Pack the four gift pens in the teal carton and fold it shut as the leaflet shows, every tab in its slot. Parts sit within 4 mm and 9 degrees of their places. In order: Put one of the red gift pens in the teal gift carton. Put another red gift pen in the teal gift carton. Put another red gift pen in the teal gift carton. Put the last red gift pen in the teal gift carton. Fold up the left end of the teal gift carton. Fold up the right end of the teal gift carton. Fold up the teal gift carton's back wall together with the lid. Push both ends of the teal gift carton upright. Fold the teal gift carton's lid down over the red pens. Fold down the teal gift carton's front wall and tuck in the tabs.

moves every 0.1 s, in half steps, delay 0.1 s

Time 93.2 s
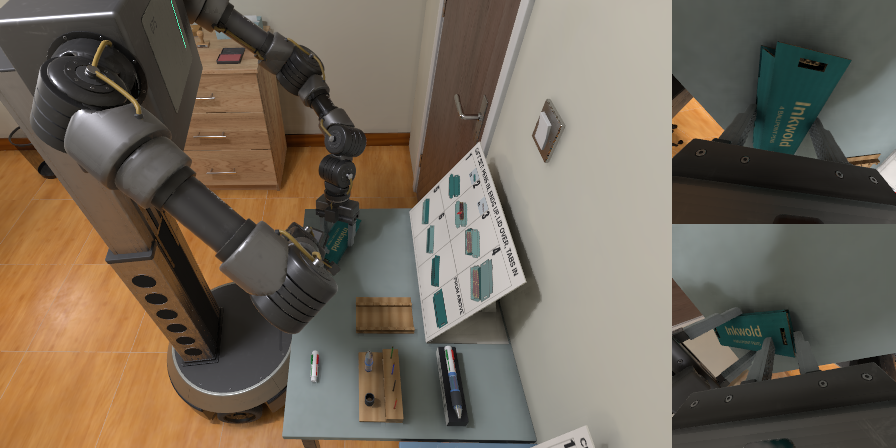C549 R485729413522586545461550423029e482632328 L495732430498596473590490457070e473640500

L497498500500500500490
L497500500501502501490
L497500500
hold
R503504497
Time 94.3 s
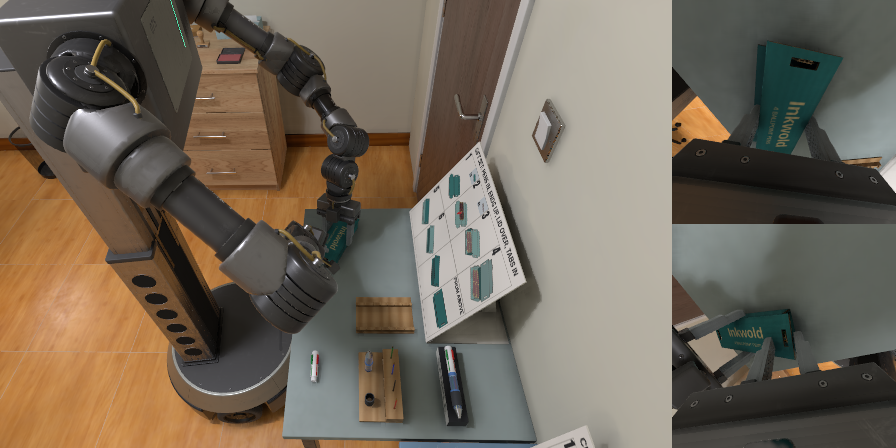C549 R485727413522587545462550422028e482632328 L495731430494597475590495457059e474639497

R490506501 L499508501504500513500
R492506500499498501500
L500506500503500506514
hold
hold
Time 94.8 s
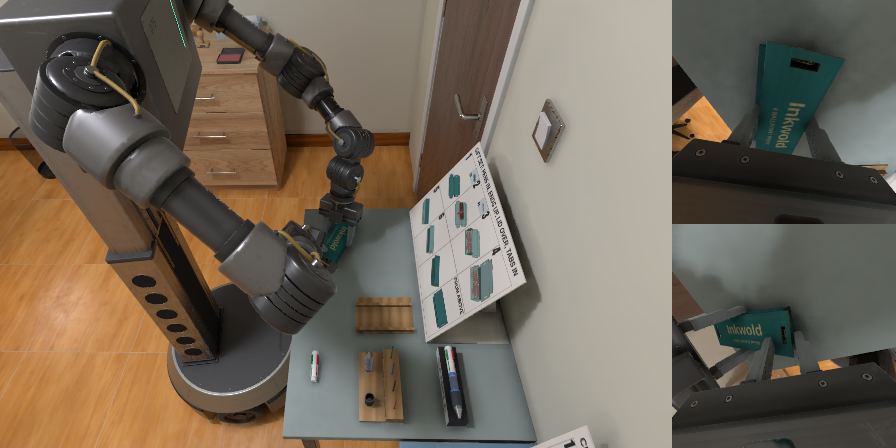C549 R484727413523586545462551422029e482632328 L495732430488597477590501457062e475638493

L499500499501500501487
hold
hold
hold
L499500501500500500497
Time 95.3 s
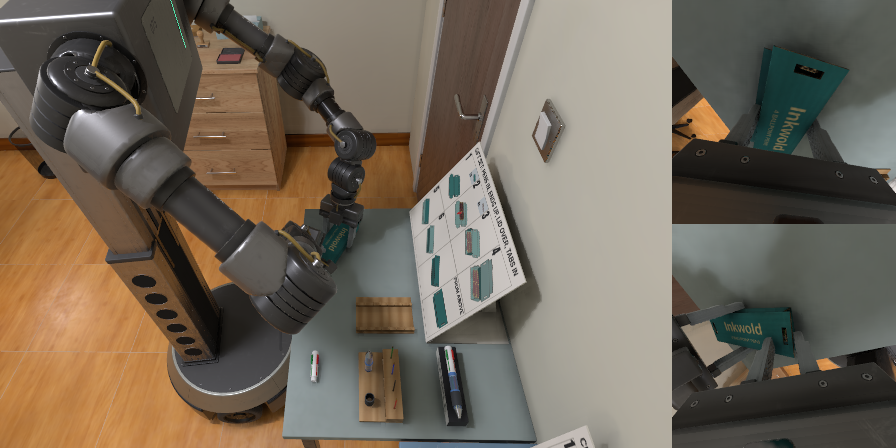C549 R483728413522587545463550422028e482633328 L495732430487597478590503457063e475638491

hold
hold
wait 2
R500506500
R500508500
R500512500
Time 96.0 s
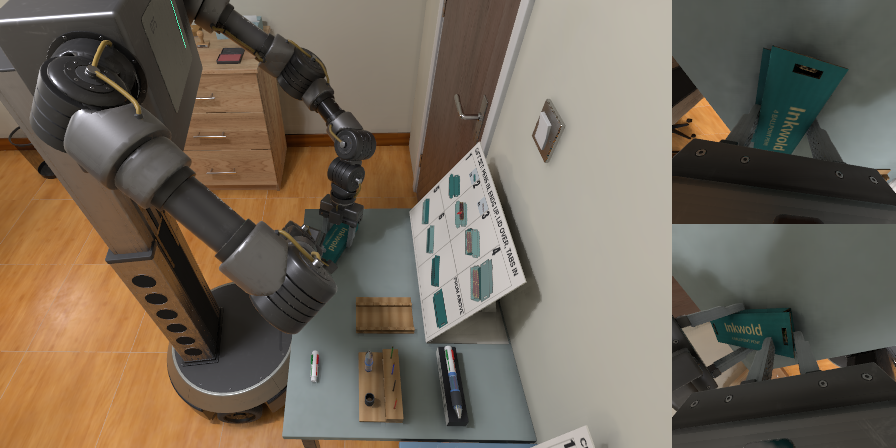C549 R483728413522587545463550422029e482633328 L495732430487597478590503457062e475638492

R500514500
R499514501
R499516501
hold
R500518503 L500498497499500501516
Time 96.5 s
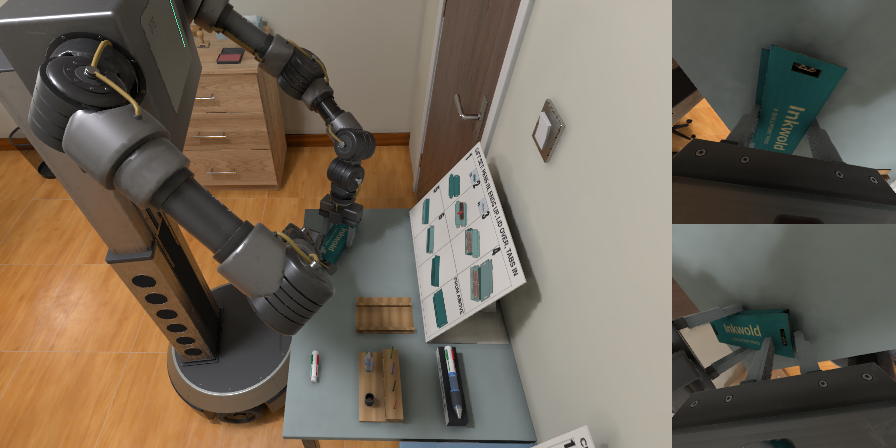C549 R483729413522586546463551422029e481634328 L494732430487597478590502457062e475638492

hold
hold
hold
hold
hold
hold
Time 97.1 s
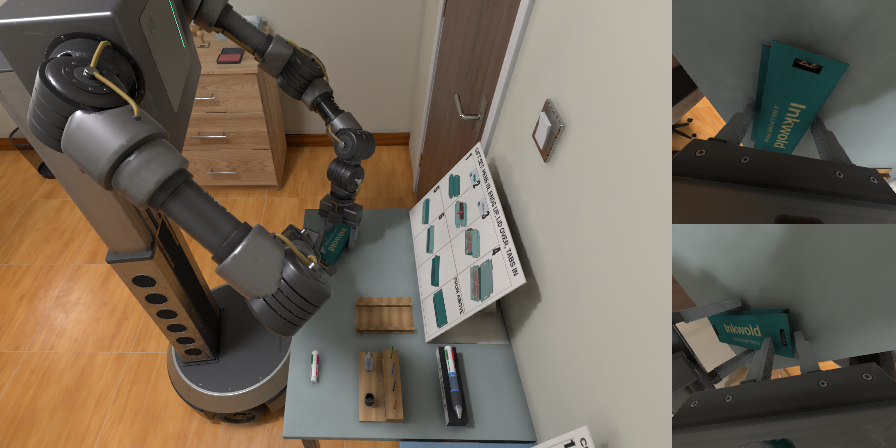C549 R483729413522586547463552423030e481634328 L494732430487597478590503457078e475638491

hold
L504502504
hold
hold
L503500500
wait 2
R497510500496502501500 L501502501500500500512
R494506500496504501500
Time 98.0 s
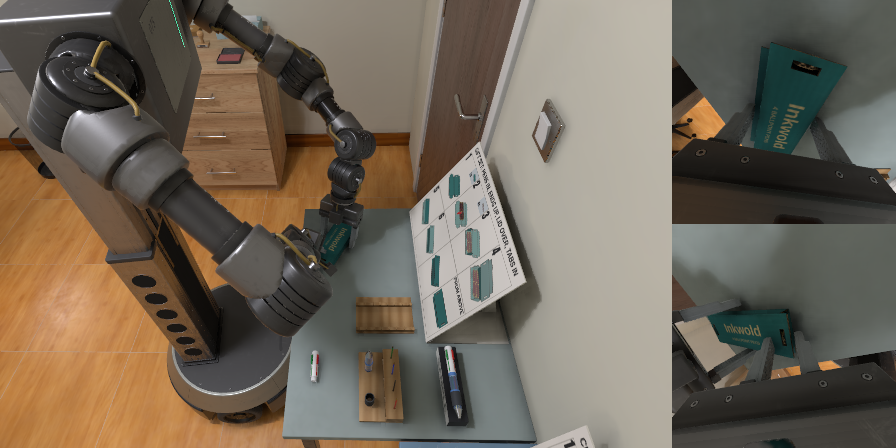C549 R483729413522586547463552423030e481634328 L495732430487597478590503457078e475638491

R493500501496506501500e504500510 L501500501
R490496501
hold
R497496500499502501500
R500498500
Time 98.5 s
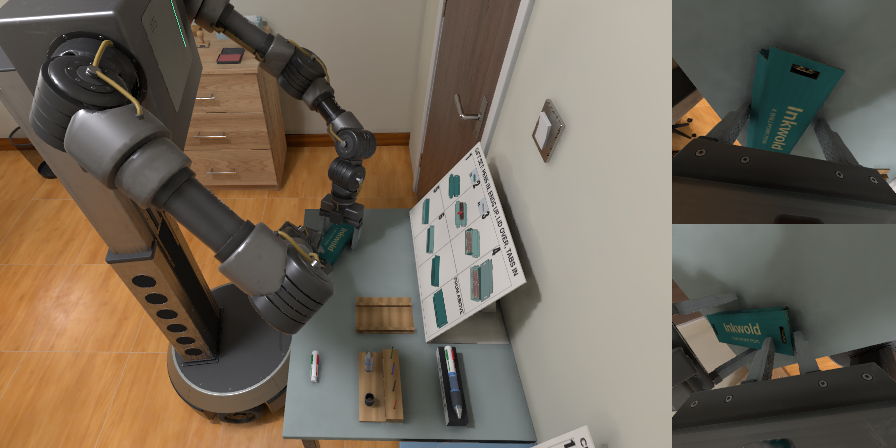C549 R482729414523587545460550423028e481634329 L495732430487597478590503457090e475637492

hold
R500500500
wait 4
L499502499
hold
L499500499
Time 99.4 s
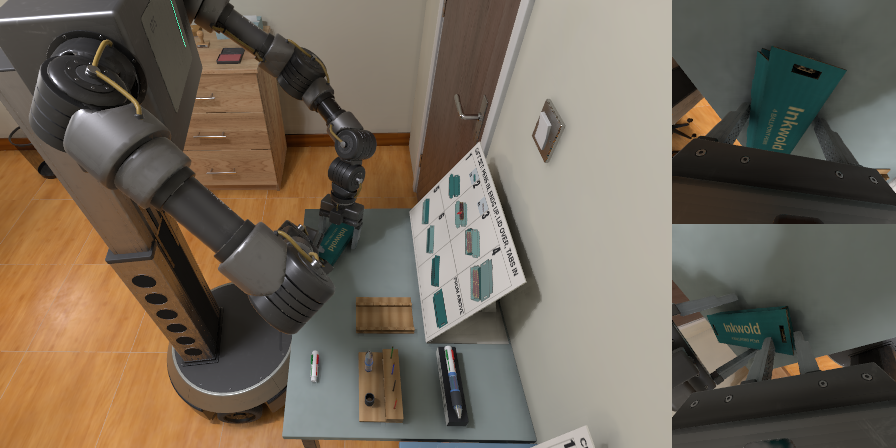C549 R482728414523587544459550424028e481634329 L495732430487597478590503457090e475637491

hold
hold
hold
L497500500499502499504
L496498498497504494503
L494498500496504493500
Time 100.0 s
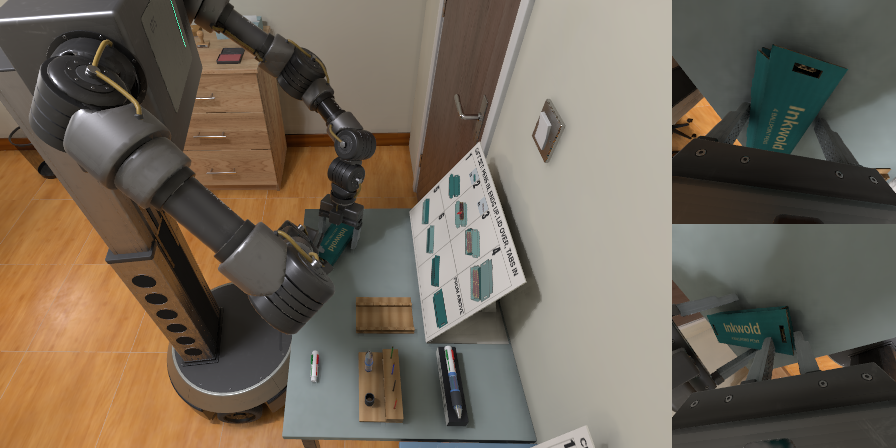C549 R482728414523587544459550424028e481634329 L494732430487597478590502457090e475638492

L494498500496504493500
L494498500497504494500
L496498498497506494503
L496498498496504493500
L497498500497504494500
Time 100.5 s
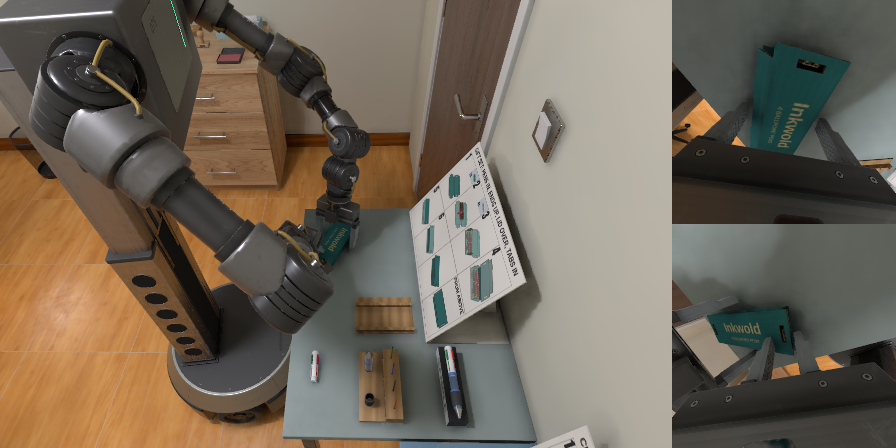C549 R482728414523587544459550424028e481634329 L493732430491597475588496453093e474639496

L499500501499502496500
L500500500
hold
hold
L500498500500500500474
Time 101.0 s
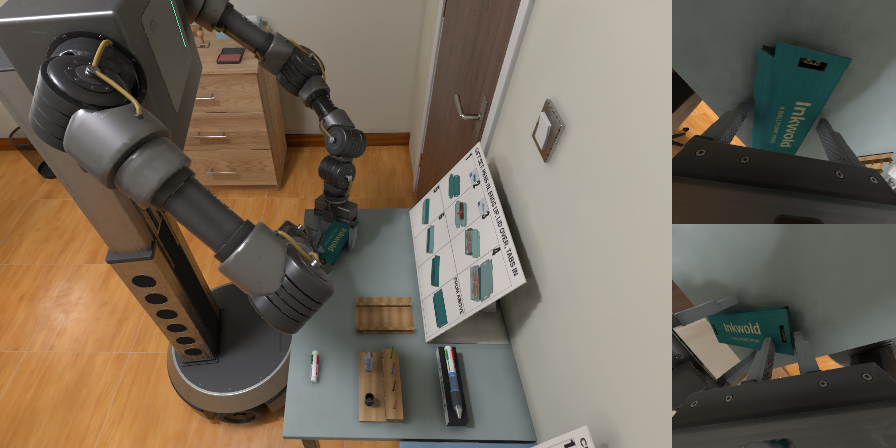C549 R482728414523587544459550424028e481634329 L493732430494596474587492452096e473639499

hold
hold
hold
L499500499
hold
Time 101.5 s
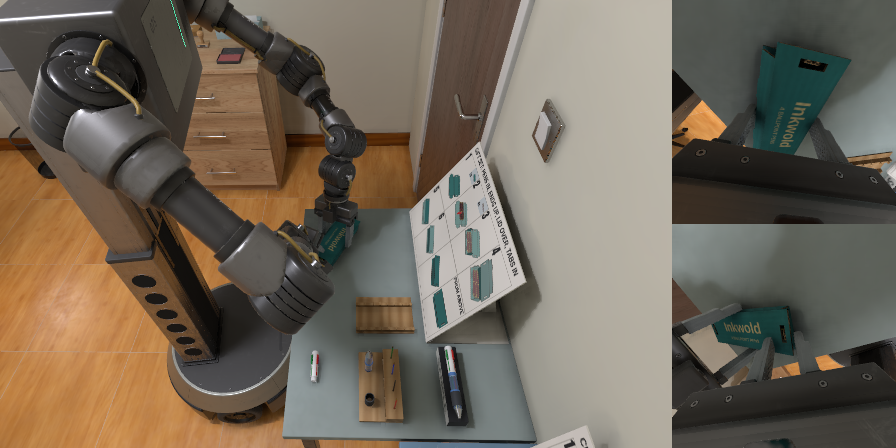C549 R482728414523587544459550424029e481633328 L493731430495596474587492452073e473639499

L499500499500502500490
L503500497499502499490
L509500495497500497490
L504500496499500499490
L503500497500500500490
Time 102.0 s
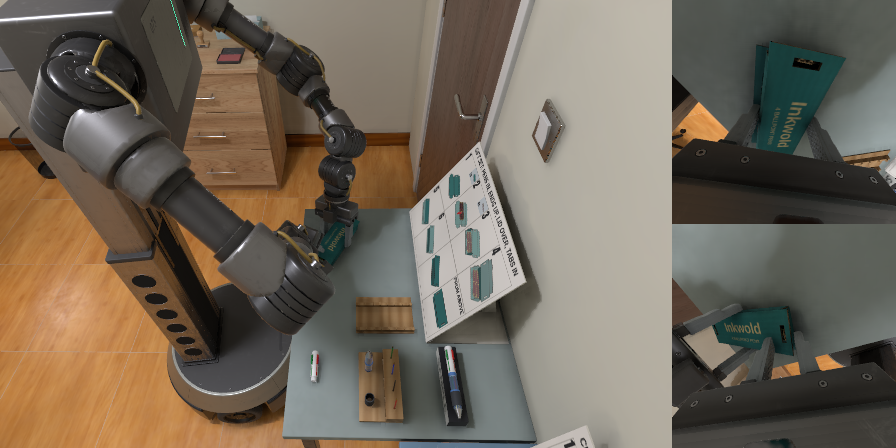C549 R482728414523586545459550424029e481633328 L494732429496596473587490452062e473639499

hold
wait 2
L501500499500500503493
L501500499500500503504
hold
hold
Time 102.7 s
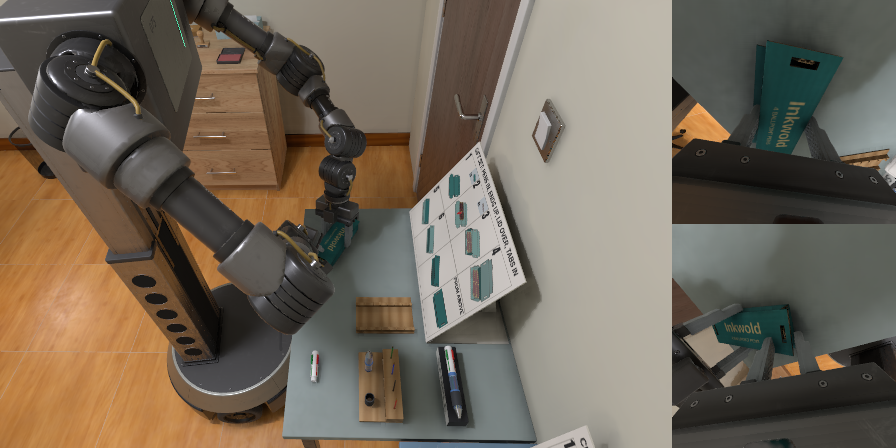C549 R482728414523586545459550424029e481633328 L494732429496596473587490451060e473639499

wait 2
R500498500 L499502499503500506500
R500494500 L499502499504500510500
R499498499499502499500 L499504501505500511500
R499506499499504499500 L499506501507500513500
R499508499500504500500 L497508503507500513500
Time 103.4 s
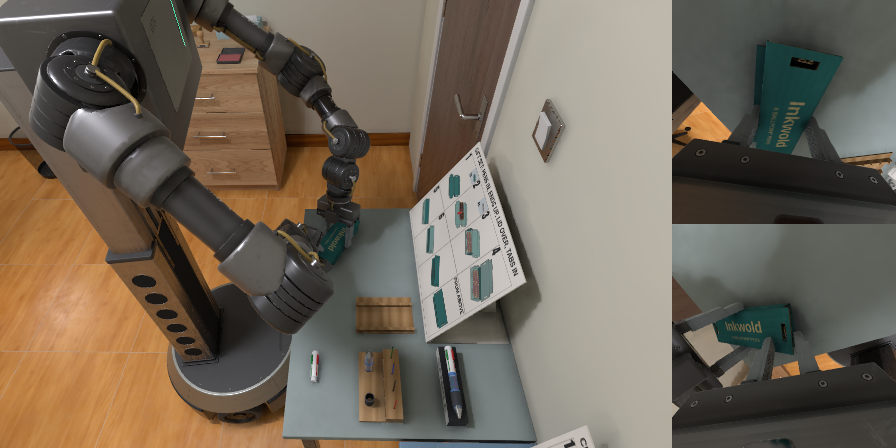C549 R482727414524587544459550424029e481633328 L494731429492596475587495451060e474638495

L497506503507500513500
hold
L499504501503500506515
hold
hold
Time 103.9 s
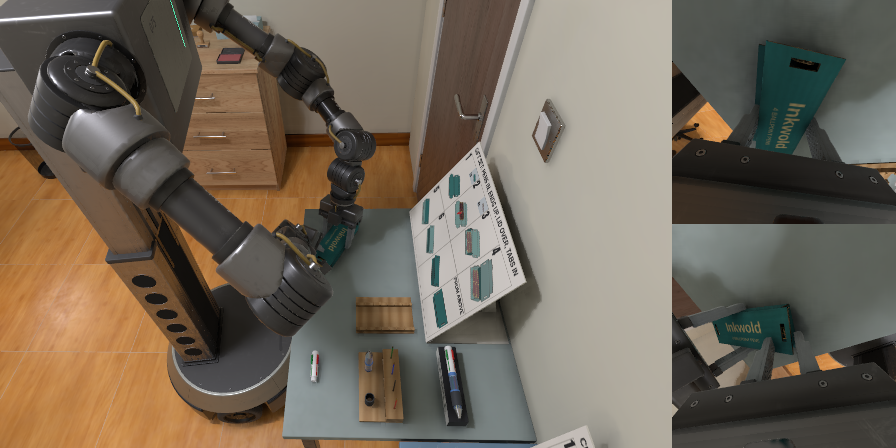C549 R482727414525586544458551425029e480634328 L494732429486597478587501451060e475637490

L499502501501500501487
hold
hold
hold
hold
